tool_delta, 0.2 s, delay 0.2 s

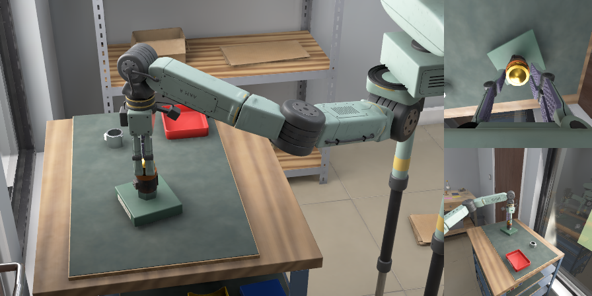R -180 847 1305, 0 100 0, 1 0 -100, 47. Camera 985, 0 53 85, 100 0 0

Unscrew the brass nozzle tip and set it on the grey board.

R500500500500500449487
